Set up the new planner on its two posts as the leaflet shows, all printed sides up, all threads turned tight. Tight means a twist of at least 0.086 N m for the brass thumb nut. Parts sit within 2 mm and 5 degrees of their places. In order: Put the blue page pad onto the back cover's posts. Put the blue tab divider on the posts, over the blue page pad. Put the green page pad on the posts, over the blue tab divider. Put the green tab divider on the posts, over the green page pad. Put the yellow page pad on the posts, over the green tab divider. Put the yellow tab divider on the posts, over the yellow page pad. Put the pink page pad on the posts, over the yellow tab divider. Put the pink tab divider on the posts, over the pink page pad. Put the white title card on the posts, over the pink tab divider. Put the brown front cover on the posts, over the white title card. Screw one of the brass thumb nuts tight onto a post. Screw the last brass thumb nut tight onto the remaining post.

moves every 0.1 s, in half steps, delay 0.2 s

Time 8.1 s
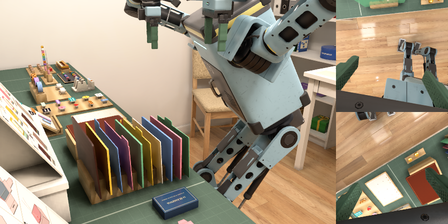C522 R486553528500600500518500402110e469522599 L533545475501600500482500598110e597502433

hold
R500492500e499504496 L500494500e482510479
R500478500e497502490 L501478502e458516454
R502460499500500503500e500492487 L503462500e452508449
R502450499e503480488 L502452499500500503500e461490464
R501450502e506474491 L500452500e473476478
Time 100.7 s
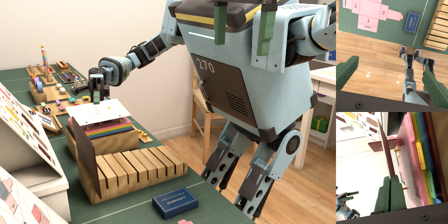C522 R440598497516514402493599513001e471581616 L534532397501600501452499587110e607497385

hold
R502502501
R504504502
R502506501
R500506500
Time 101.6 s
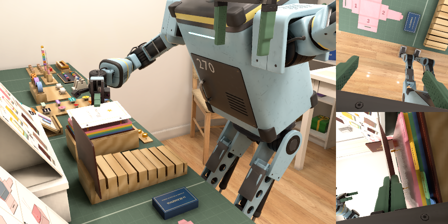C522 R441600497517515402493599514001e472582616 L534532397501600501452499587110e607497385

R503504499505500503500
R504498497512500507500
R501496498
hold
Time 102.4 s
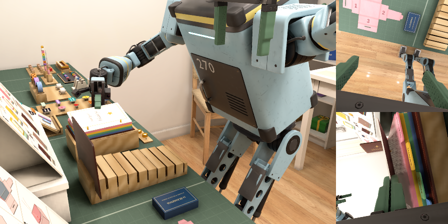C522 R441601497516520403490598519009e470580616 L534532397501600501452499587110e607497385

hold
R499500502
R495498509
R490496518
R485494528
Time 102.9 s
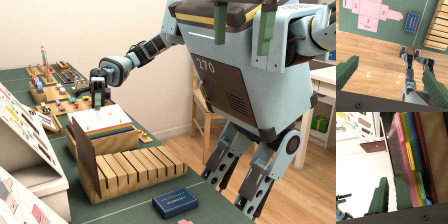C522 R441601497516520403490598519013e470579616 L534532397501600501452499587110e607497385

R480494537499500502504
R481490531
R490486518502500501500
R496464507502496505500
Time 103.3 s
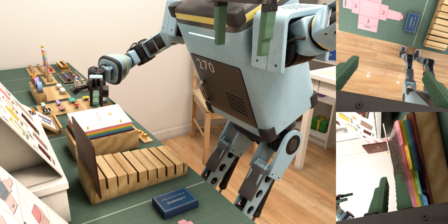C522 R437600503516520403489598519017e471577620 L534532397501600501452499587110e607497385

R501440503503490511500
R504420500506480522500
R508410498509470533500
R508406486511464538500
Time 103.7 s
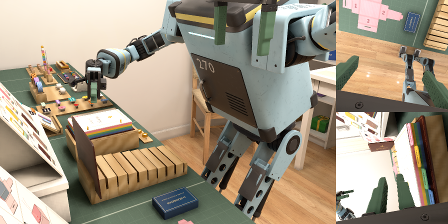C522 R437590505520523405482596520017e468570621 L534532397501600501452499587110e607497385

R510410469512462541500
R512424440513462543500
R514444416513460543500
R516470399513460543500
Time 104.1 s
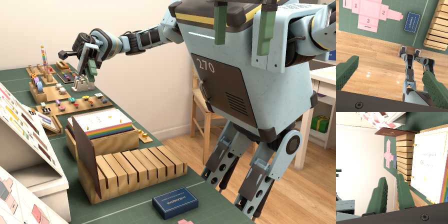C522 R439569498536541416447583518017e456567609 L534532397501600501452500587110e607496385

R517490391511460542500
R516500388511462542500
R514504387512462545500
R513506389512462545500
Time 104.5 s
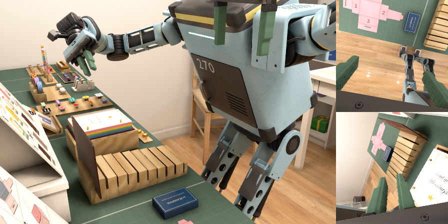C522 R442566478543558431423564506017e441564578 L534532397501600501452500587110e607496385

R513506389511462542500
R511506388511462542500
R511506388511462542500
R510510391513462543500
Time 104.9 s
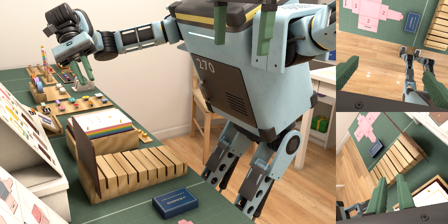C522 R445567451537579451407532482017e439554547 L534532397501600501452500587110e607496385

R508516397511462542500
R506524414508468536500
R504532434505476528500
R499534461502486517500
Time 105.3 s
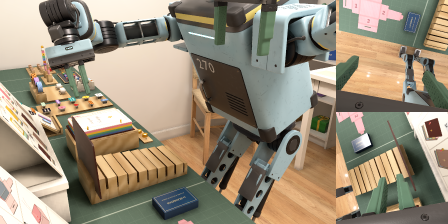C522 R446569432524591466409509460017e448542520 L534532397501600501452500587110e607496385

R499532481501494507500
R498524495501498503500
R499512497
R500504500
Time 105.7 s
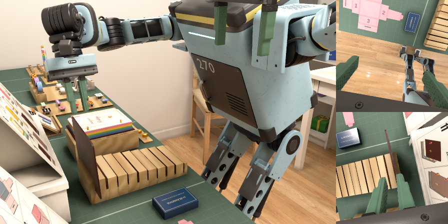C522 R447576424517594471413501452017e452542514 L534532397501600501452499587110e607497385

hold
hold
hold
R498508499
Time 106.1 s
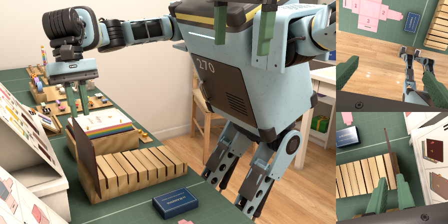C522 R447577424516594471413500451017e452542514 L534532397501600501452499587110e607497385

R496520498
R496540498
R498552499
R498546499
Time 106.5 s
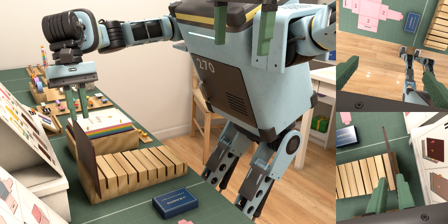C522 R446581424517594471413500451017e452544514 L534532397501600501452499587110e607497385

R500528500500500500483
R500512500
hold
hold
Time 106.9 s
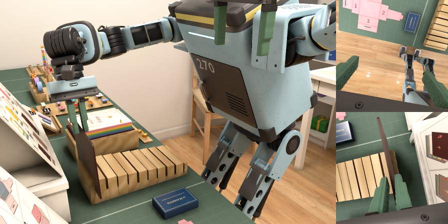C522 R446588424517594471413500451004e452548515 L534532397501600501452499587110e607497385

R500498500
R500488500
R502468501
R502428501
R502392501
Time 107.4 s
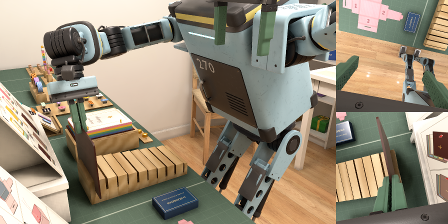C522 R446585424517594471413501452003e452547515 L534532397501600501452499587110e607497385

R500368504
R497362510
R487370527499502497500
R478388545498504495500
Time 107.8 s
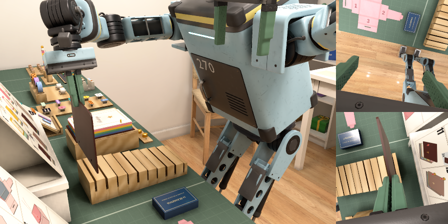C522 R446563425517594471412500452003e453531512 L534532397501600501452499587110e607497385

R469424565496512486500
R466460579493520476500
R472488589490528465500
R484494596489534458500
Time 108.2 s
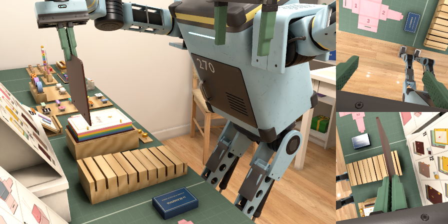C522 R441542435521592467410506457003e447526523 L534532397501600501452499587110e607497385

R494496602488538455500
R503494607487540454500
R507496609488540452500
R507500609488538452500
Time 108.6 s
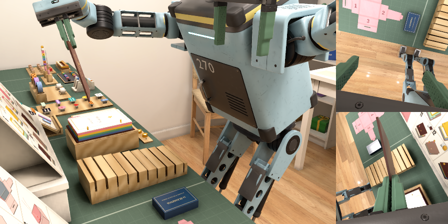C522 R438541456537579452407531480003e437540549 L534532397501600501452499587110e607497385

R507512609488538452500
R506528606488538452500
R504552600487536454500
R502574592488536455500
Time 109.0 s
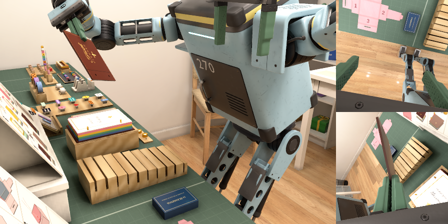C522 R439542479544560433420560501003e439555579 L534532397501600501452499587110e607497385

R499588572489534458500e577544638
R498596554488534459500e578528616
R498606533489534458500e574524591
R496614516488536455500
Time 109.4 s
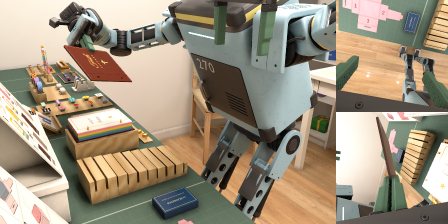C522 R440560499538536415449585514003e455565609 L534532397501600501452499587110e607497385

R494616503487536457500
R494614499490534460500
R495600497494526469500
R496578498496516482500
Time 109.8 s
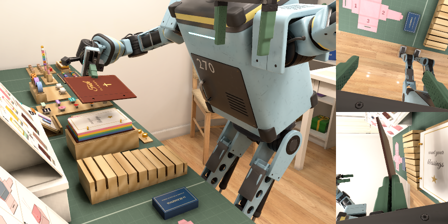C522 R439585501523519404482597515003e467573618 L534532397501600501452499587110e607497385

R498552499496508491500
R500528500
R500512500
hold
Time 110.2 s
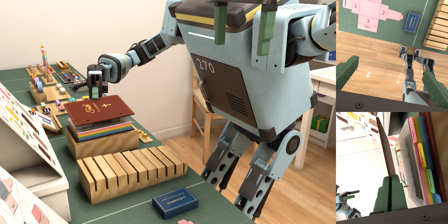C522 R439597501517514402493599513003e472580618 L534532397501600501452499587110e607497385

hold
hold
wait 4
R500502500500502500500
R498504499
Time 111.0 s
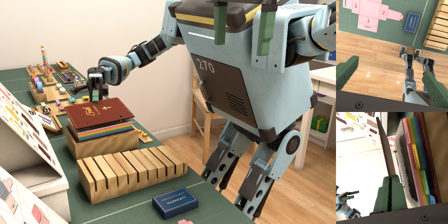C522 R438598501517515403492599513003e472580617 L534532397501600501452499587110e607497385

R498504499
R500504500
R500506500
R500508500
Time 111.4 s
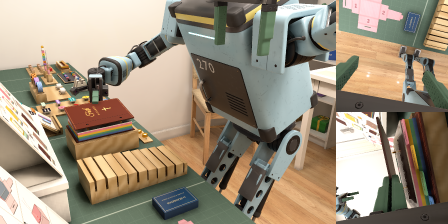C522 R438599500516515402492599514003e472580617 L534532397501600501452499587110e607497385

R500510500
R500510500
R500506500
R500502500502500501500
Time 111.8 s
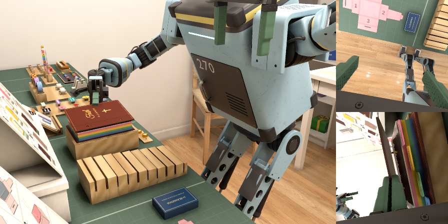C522 R438600500516515402492599514003e472581617 L534532397501600501452499587110e607497385

hold
R500498500502500501500
hold
hold
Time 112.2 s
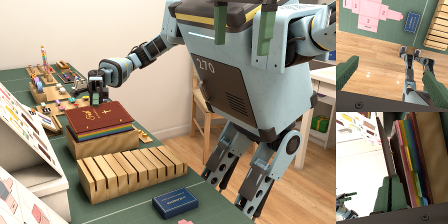C522 R438601500516516403492599515003e472581617 L534532397501600501452499587110e607497385

R500500500500500500510
hold
hold
hold
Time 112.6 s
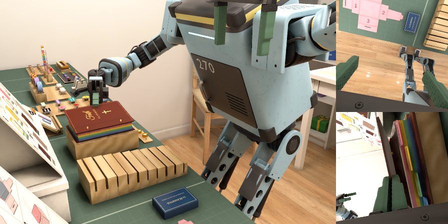C522 R438601500516516403492598515013e472581617 L534532397501600501452499587110e607497385

R499500502
R495498509
R490496518
R484496530
R479494539500500500521
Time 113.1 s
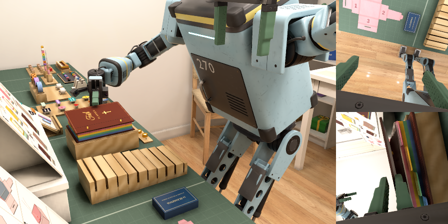C522 R437600502516516403492598515013e472580618 L534532397501600501452499587110e607497385

R481490531
R491486516500498500500
R499474506503492506500
R504458502507486516500
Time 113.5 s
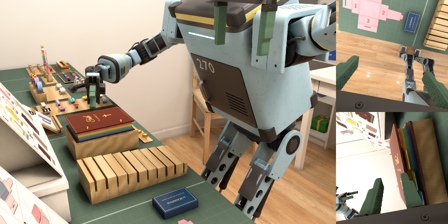C522 R434598508517517403491598515034e473577621 L534532397501600501452499587110e607497385

R506446501514474528500
R511440501520464538500
R521440500522458544500
R533444498525456546500
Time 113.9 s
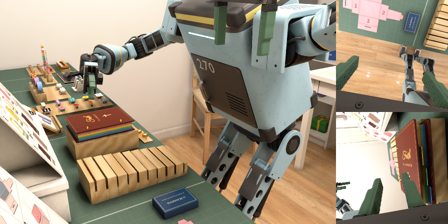C522 R435588509529530409470593521034e466570619 L534532397501600501452499587110e607497385

R547458494527454547500
R558476491524454547500
R566494488524454547500
R567502486524454547500
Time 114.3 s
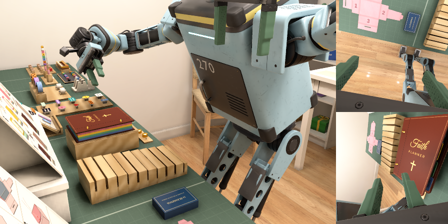C522 R446578507542561432430569518034e457565612 L534532397501600501452500587110e607497385

R567506486524454547500
R564508487525454546500
R562508486525454546500
R562506486524454547500
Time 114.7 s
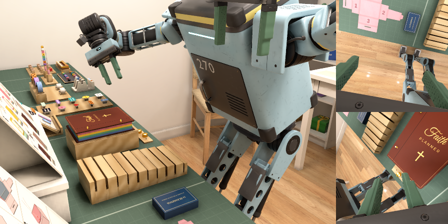C522 R460580504535585460407538499034e449564599 L534532397501600501452500587110e607497385

R561506485524454547500
R558508486525456546500e461452396
R553524486523458545500e467430407
R545542488521460541500e476428414
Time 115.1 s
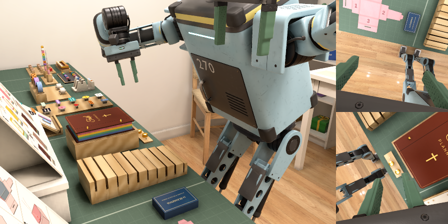C522 R472581501515597482404510474034e440559578 L534532397501600501452500587110e607497385

R534564491518470530500e486452433
R521582495512480520500e497494455
R510590499e507536483
R504592500502496501500e508552502
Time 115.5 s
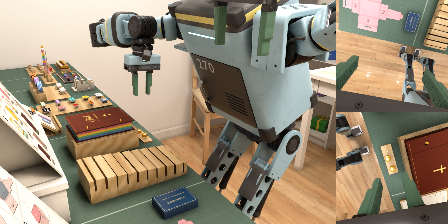C522 R480596499492600496413491452034e437549563 L534532397501600501452499587110e607497385

R500586500
R500576500
R500552500
R500528500
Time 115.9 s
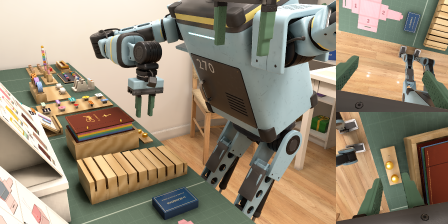C522 R480614500493600496413492451034e438560564 L534532397501600501452499587110e607497385

R500510500
hold
hold
R503502499
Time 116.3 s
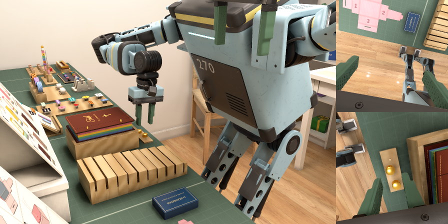C522 R480616500493600496413492451034e439562564 L534532397501600501452499587110e607497385

R503506499
R503520499
R504534497
R501542498
R498542499
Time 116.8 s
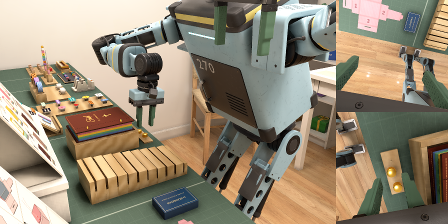C522 R481621499493600496413492451034e440564564 L534532397501600501452499587110e607497385

R498530499
R498518499500500500466
hold
R500502500
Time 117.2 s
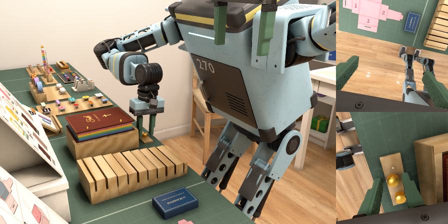C522 R480627499493600496413492451021e441568565 L534532397501600501452499587110e607497385

hold
hold
R500492500
R502480501
R502452501
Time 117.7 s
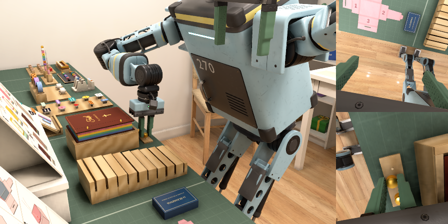C522 R480626499493600496413492451019e441568565 L534532397501600501452499587110e607497385

R502424501e487456491
R504404502500492500500e483442489
R505398503501482498500e486438488
R507404504505462496500
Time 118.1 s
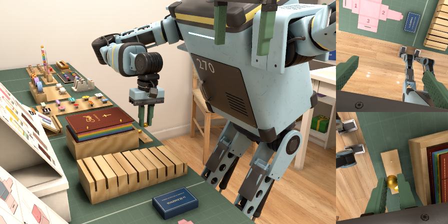C522 R481612499493600496414491449019e438559563 L534532397501600501452499587110e607497385

R504416500506444494500
R500444496507432495500
R493472492507428495500
R487490486507426495500
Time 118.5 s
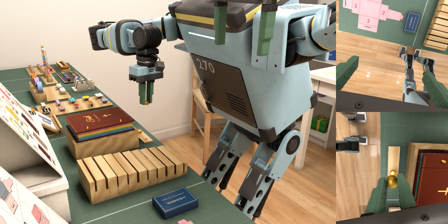C522 R481594499498600498444497417019e437548561 L534532397501600501452499587110e607497385

R481498480505426496500
R477500476503426499500
R476500473500426500500e500492488
R474500472500426500500e500490488
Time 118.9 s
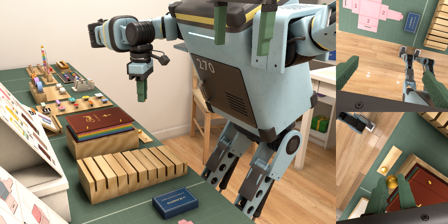C522 R477593495500600500496500400019e436548560 L534532397501600501452499587110e607497385

R473500474500426500500e501494489
R473500474500424500500e501496489
R476500473500424500500
R476500473500426500500
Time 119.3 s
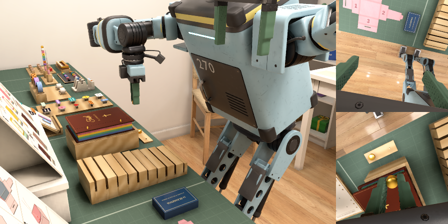C522 R471593489500600500549500413019e437546557 L534532397501600501452499587110e607496385

R473500474500426500500
R473500474500426500500
R476502473500424500500
R480506478500424500500
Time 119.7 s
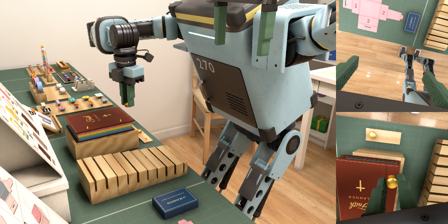C522 R466593484500600501584500445019e437546554 L534532397501600501452499587110e607496385

R484508484500426500500
R490510490500432500500
R496508495500442500500
R498506499500460500500
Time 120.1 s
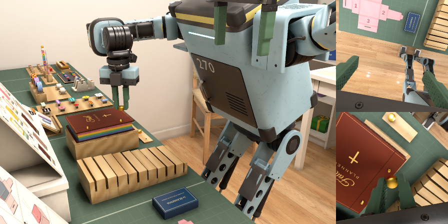C522 R463595480500600501600500496019e437546552 L534532397501600501452499587110e607496385

R500504500500478500500
hold
R500500500500498500500
hold
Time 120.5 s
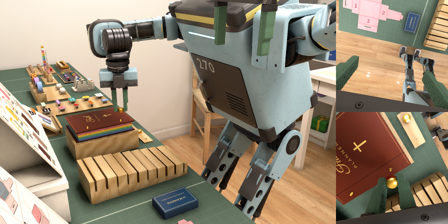C522 R463596480500600501599500516019e437547552 L534532397501600501452499587110e607496385

hold
R499506502
R500512504
R499522506
R496528507
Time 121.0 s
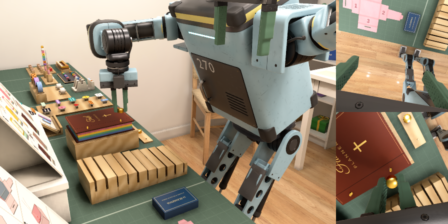C522 R463597480500600501599500516019e437547552 L534532397501600501452499587110e607497385

R497526505500498500500
R499518502e500502504
R500512500
R500506500
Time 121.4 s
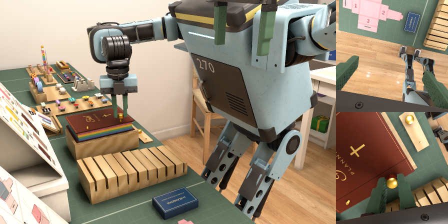C522 R462602481500600501599500517019e437550554 L534532397501600501452499587110e607496385

R500508500
R500508500
R500508500
R500508500
